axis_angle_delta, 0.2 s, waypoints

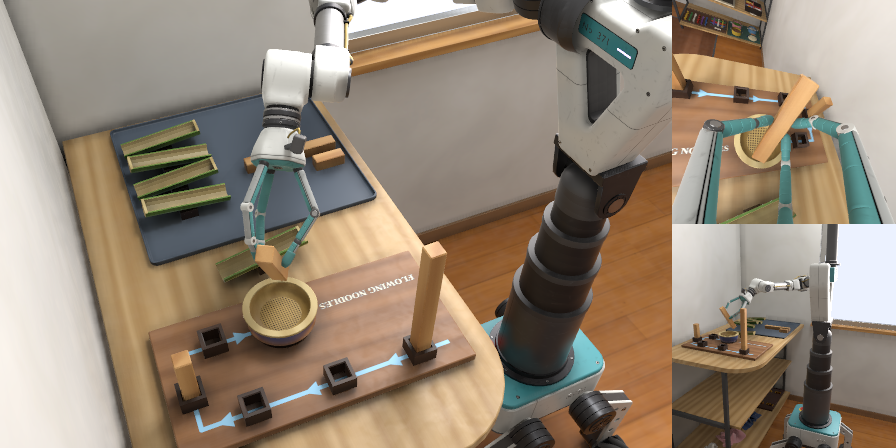R 595 -42 951, 38 67 -64, 86 -50 -1, 26, tips 0 -24 199, 13 11 198, -13 11 198. Base. Camera 774 626 1726, -28 -64 -71, -92 40 0

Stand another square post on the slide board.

position: 6.3 9.4 0.2; rotation: 0.68 -0.26 0.68 28.2; gripper: 1.1; thumb: 0.0 0.8 -0.2; index: -0.3 -0.5 -0.1; middle: 0.2 -0.5 -0.1
base: 0.0 -0.1 0.0
